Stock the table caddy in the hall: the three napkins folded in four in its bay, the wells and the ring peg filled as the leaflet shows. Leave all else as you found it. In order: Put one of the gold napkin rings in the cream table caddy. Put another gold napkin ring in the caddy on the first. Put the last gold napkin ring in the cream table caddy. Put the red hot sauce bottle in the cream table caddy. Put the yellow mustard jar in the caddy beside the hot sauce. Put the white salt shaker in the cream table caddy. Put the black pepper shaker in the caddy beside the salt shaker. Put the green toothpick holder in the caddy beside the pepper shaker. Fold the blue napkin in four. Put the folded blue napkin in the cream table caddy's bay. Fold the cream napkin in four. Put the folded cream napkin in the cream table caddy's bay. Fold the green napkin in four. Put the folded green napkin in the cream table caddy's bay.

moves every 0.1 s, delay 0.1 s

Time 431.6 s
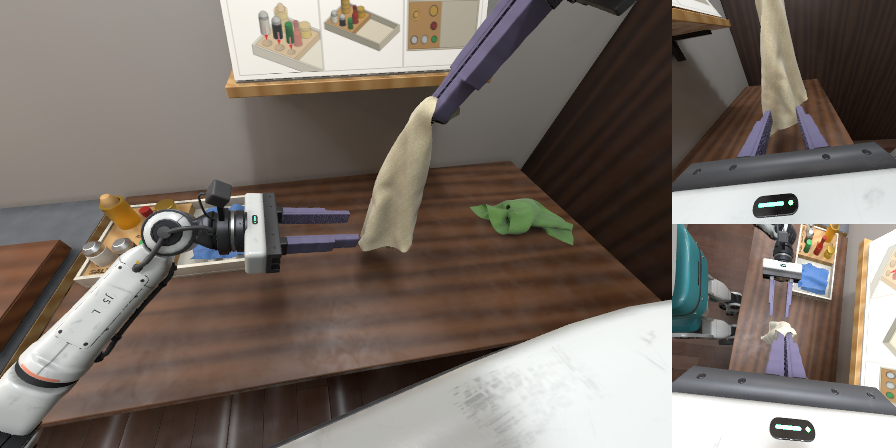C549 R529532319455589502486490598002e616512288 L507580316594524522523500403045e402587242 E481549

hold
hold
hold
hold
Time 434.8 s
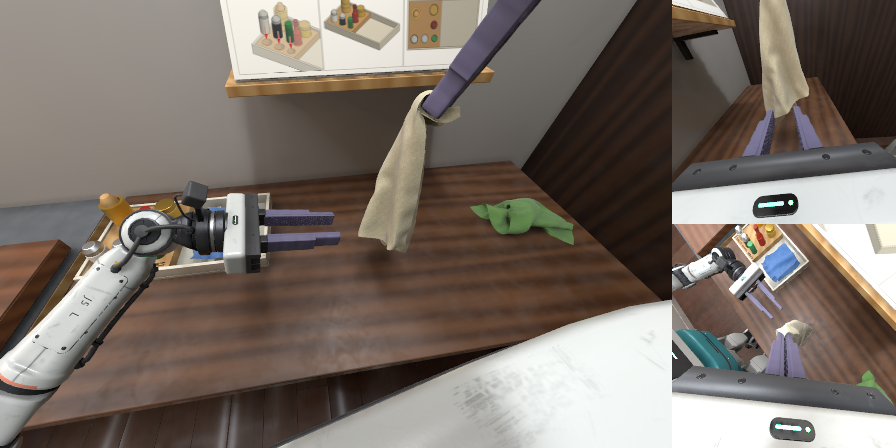C549 R528530318458591505563525573002e615507287 L499580316594524523523501403036e399587239 E481549

R500499500493515500500 L495500500
R499499499493515500500 L495501500500500500495
R499500499493514500500 L495500500
R499500499493514500500 L495500500
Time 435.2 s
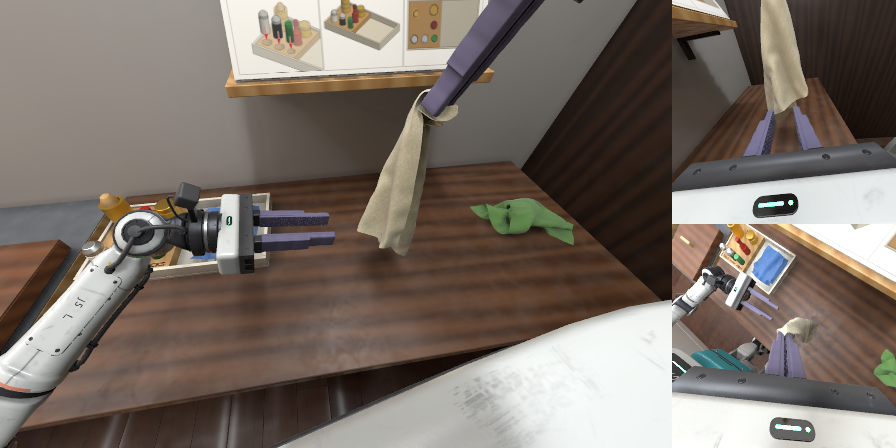C549 R528530318459591505578532554002e614506287 L497581316595523523523500403031e398587238 E481549

R499499499493515500500 L496500501
R499499499494515500500 L496500501
R499499499494515501500e500495497 L496500500
R499500499493515501500 L496501500
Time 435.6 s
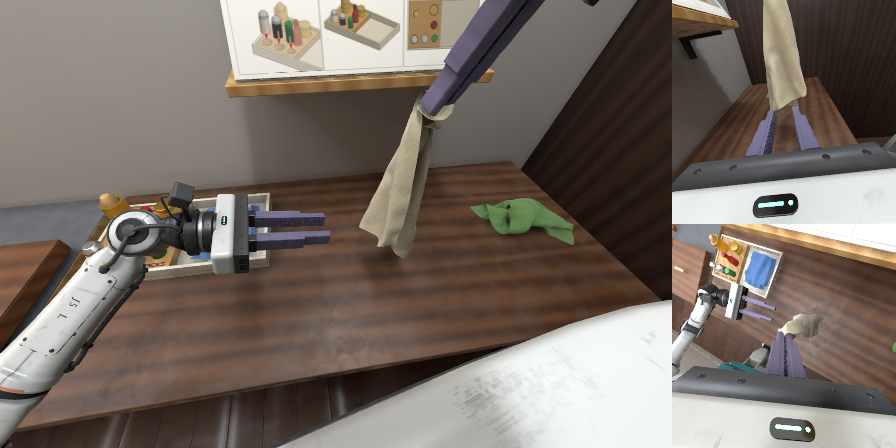C549 R527530318460591505587536534002e614505287 L495580317595523523523500403031e398586238 E481549

R498500499493515501500 L497501501
R498500500493514501500 L498501502
R498500499493514501500
R497500499493515501500 L499500501500500499500
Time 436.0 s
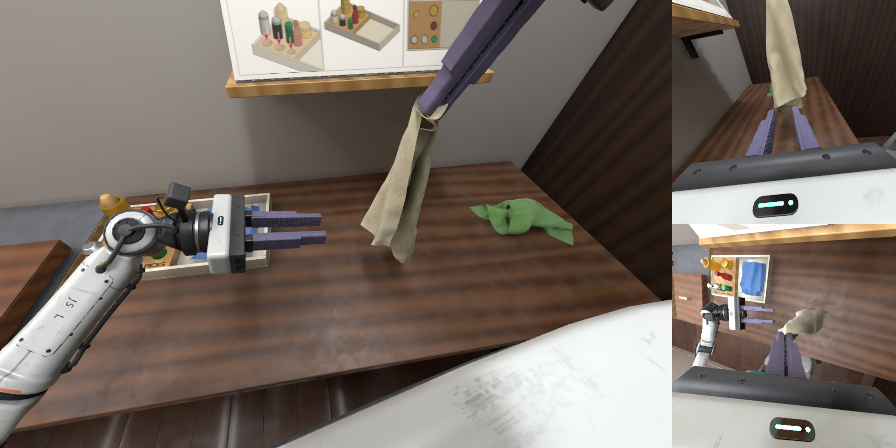C549 R527530318459591505591540510002e614504286 L494581317595523523523500403031e397586237 E481549

R497500499493515501500 L499500501
R497500499493514501500 L499500501
R497500499493514501500 L499500501
R497500499493515501500 L499500502
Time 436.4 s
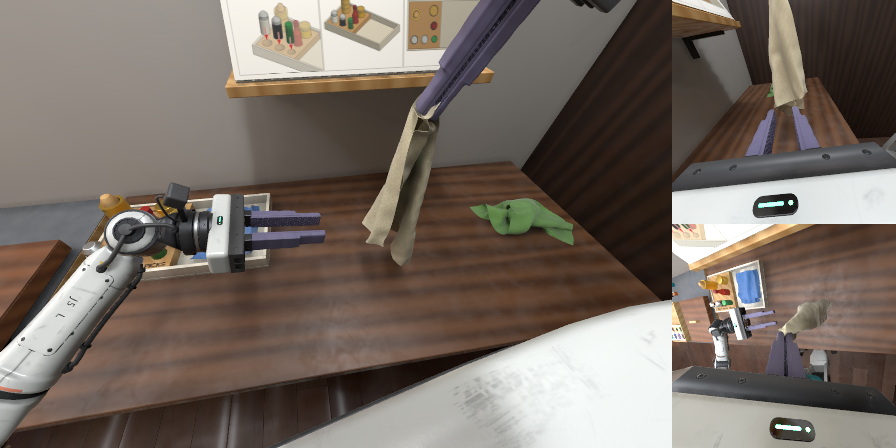C549 R525530317459591504590541484002e614503286 L494581317595522523523500403031e398587237 E481549

R497500499493515501500e500495497 L499500502
R497500499493515501500 L499500501
R497500499493515501500 L498500501
R497500499493514502500 L498501502
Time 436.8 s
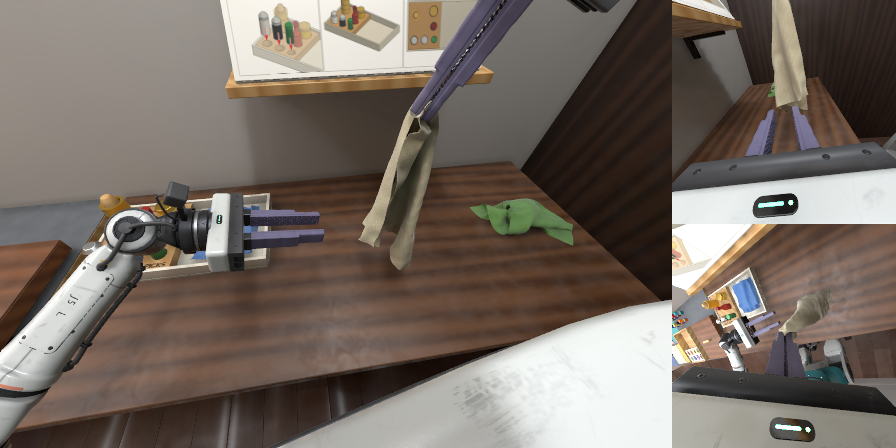C549 R524530317459591503583539460002e613501285 L493581318595522523523500403031e398587237 E481549

R498499499493514502500
R498500499493515501500 L499500501
R497500499493515501500 L499500501500501499500
R497500499493514501500 L499500502
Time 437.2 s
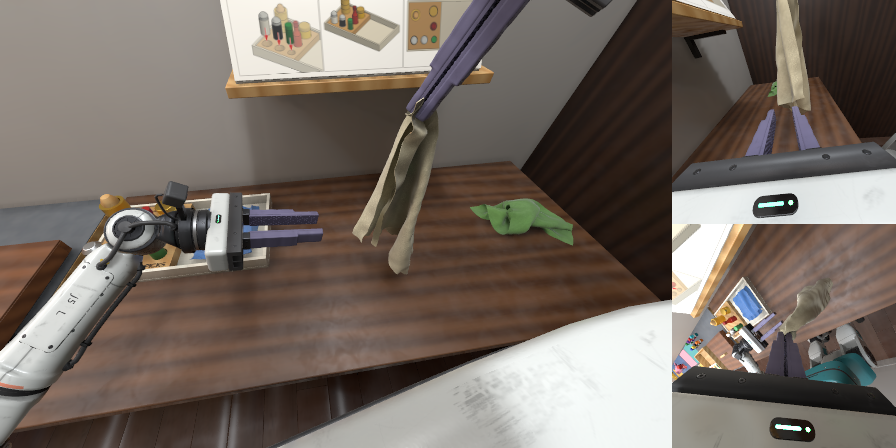C549 R523530316457590503570535438002e613501285 L492582319595522523523500403031e398587238 E481549

R497500499493514501500 L499500501
R497500499493515501500e499495497 L499500501
R497500499493515501500 L499500501
R497500499493514501500 L499500501
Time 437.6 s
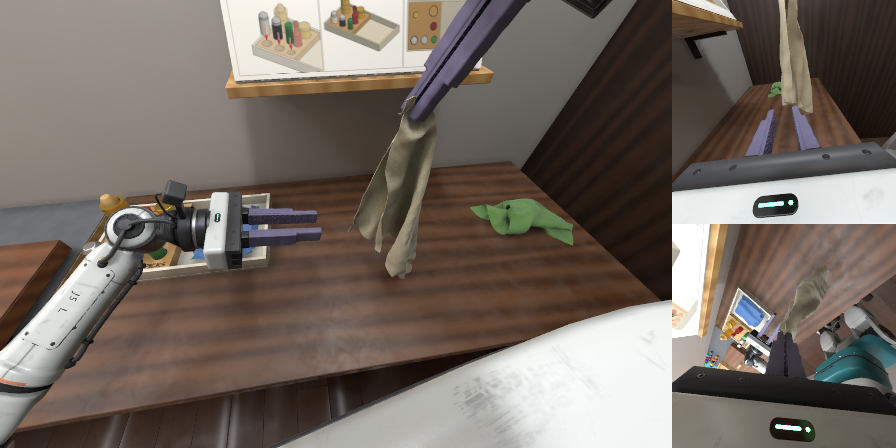C549 R521530316457590503554528421002e613500284 L492582319595521522522500403031e398587238 E481549

R497500499493514501500 L499500502
R498500499494513501500 L499500502
R499500499496509501500
R499500500497505501500 L499500500
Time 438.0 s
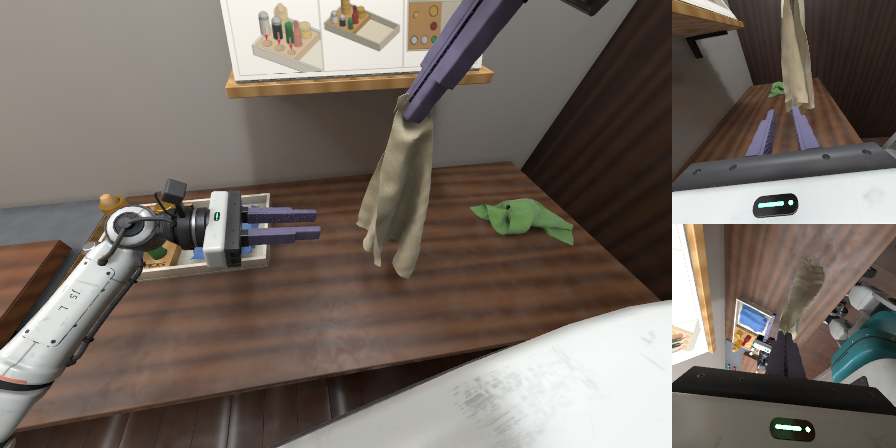C549 R520530315456590503535520408002e613499284 L492582320595521522522500403031e398586238 E481549

R499500500498503500500
hold
hold
hold
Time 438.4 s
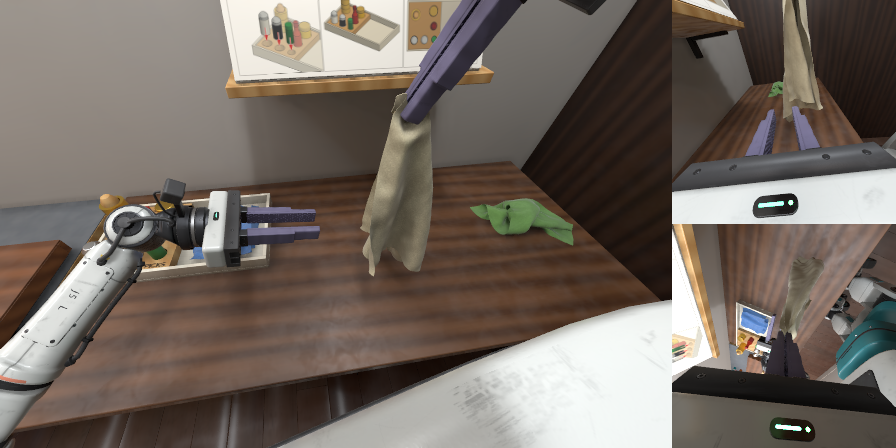C549 R520530315456590503530518406002e613499284 L491581320595521522522500403031e398586238 E481549

hold
hold
hold
hold
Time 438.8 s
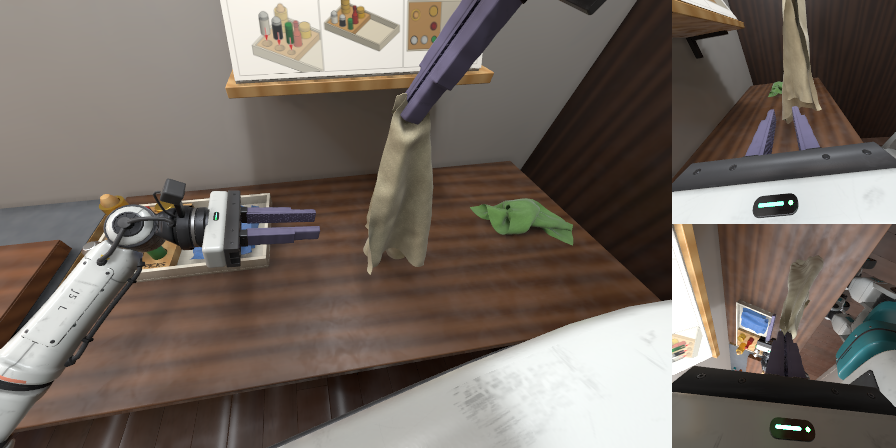C549 R520530315456590503530518406002e613499284 L491582320595521522523500403031e398586238 E481549

hold
hold
hold
hold
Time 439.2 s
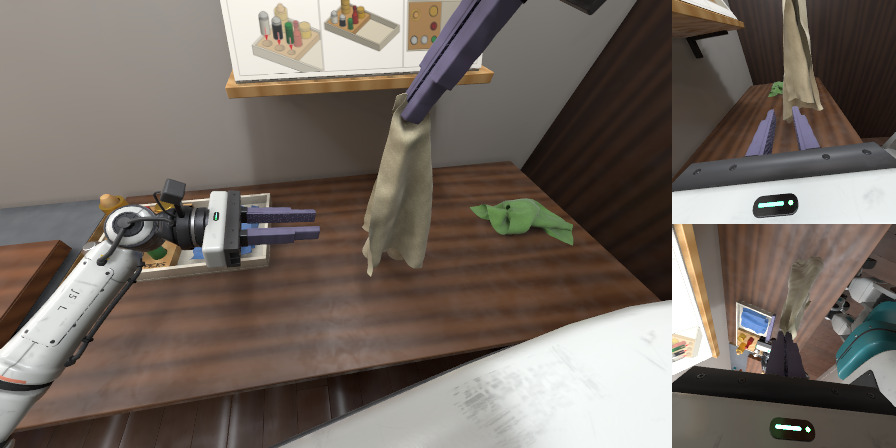C549 R520530315456590503530518406002e613499284 L491582320595521522523500403031e398586238 E481549

hold
hold
hold
hold
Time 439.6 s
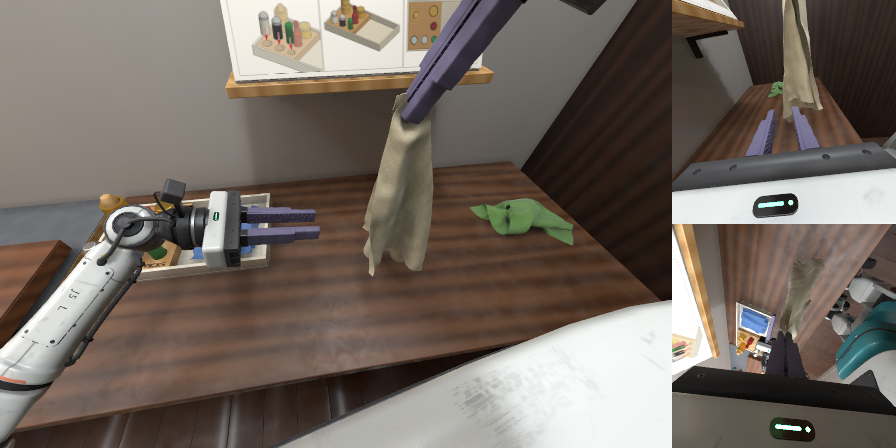C549 R520530315456590503530518406002e613499284 L491582320595521522523500403031e398586238 E481549

hold
hold
hold
hold
